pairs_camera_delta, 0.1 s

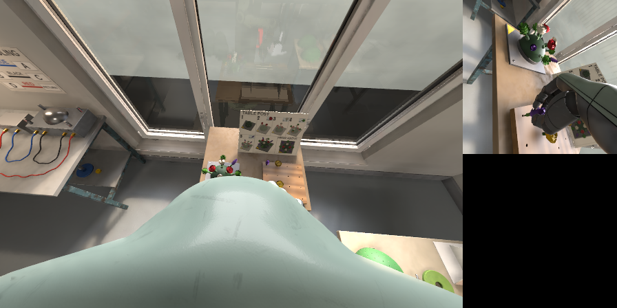R 217 226 879, 22 30 93, -65 -67 37, 13, tips 20 40 148, 31 71 150, 7 72 149, -13 48 74. Base. Camera 943, 0 -49 -87

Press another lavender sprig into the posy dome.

position x=+1 y=-9 z=-15 grip=-13 thumb thumb_x=+4 thumb_y=+31 thumb_z=-13 index index_x=-3 index_y=-16 index_z=-7 middle middle_x=+0 middle_y=-15 middle_z=-7 ring ring_x=+0 ring_y=+0 ring_z=-2
